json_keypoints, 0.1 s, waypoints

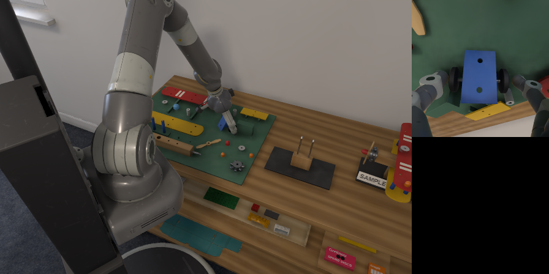R 579 294 797, 32 -6 -95, 24 97 2, 102, tips 0 -64 176, 30 124 157, 0 62 178, -30 124 157. Base. Camera -50 -518 1636, 40 63 -67, 84 -55 -2
{"arm": {"points": [540.2, 301.0, 910.9, 563.7, 234.4, 796.1, 593.5, 353.2, 798.7], "thumb": [0.0, -63.7, 176.1], "index": [30.3, 124.1, 157.0], "middle": [0.0, 62.0, 178.2], "ring": [-30.3, 124.2, 157.4]}, "base": [0.0, 0.0, 0.000]}

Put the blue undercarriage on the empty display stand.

{"arm": {"points": [541.2, 300.8, 912.0, 565.6, 244.9, 797.2, 591.2, 341.8, 799.2], "thumb": [0.0, -51.8, 176.1], "index": [30.3, 124.4, 156.8], "middle": [0.0, 50.1, 178.2], "ring": [-30.3, 124.5, 157.1]}}
